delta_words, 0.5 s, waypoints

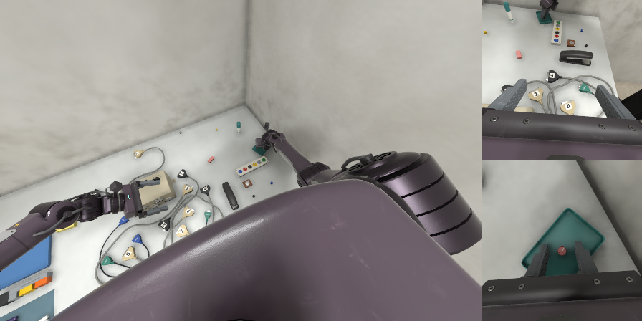R 139 819 588, -3 90 43, 100 0 9, 40. L -316 617 202, 72 58 38, 48 -2 -88, 110. Base. Camera 839, 0 86 50, 100 0 0

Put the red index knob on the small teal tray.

R right 3 up 69 near 30 tipaway 0 L right 0 tipaway 0 B500500500
